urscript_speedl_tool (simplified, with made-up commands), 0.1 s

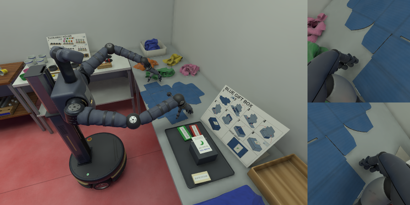R 202 830 806, -7 100 -6, 76 9 64, 96, tips 15 -12 123, 21 106 124, 4 106 125, -13 107 122, -28 104 102. L -7 827 1257, -9 100 -2, -98 -9 -17, 96, tips 15 12 123, 21 -106 124, 4 -106 125, -13 -107 122, -28 -104 102. Base. Camera 867, -1 66 75, 100 2 0

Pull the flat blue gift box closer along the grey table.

right: speedl(in_tool([0.001, 0.006, 0.056, 0.00, 0.00, 0.00]), a=5)
right: rq_move(0)
right: set_thumb([0.000, 0.000, 0.000])
right: set_index([0.000, 0.000, 0.000])
right: set_middle([0.000, 0.000, 0.000])
right: set_ring([0.000, 0.000, 0.000])
right: set_little([0.000, 0.000, 0.000])
left: speedl(in_tool([0.001, -0.009, 0.062, 0.00, 0.00, 0.00]), a=5)
left: rq_move(0)
left: set_thumb([0.000, 0.000, 0.000])
left: set_index([0.000, 0.000, 0.000])
left: set_middle([0.000, 0.000, 0.000])
left: set_ring([0.000, 0.000, 0.000])
left: set_little([0.000, 0.000, 0.000])
set_base([0.000, 0.000, 0.00])
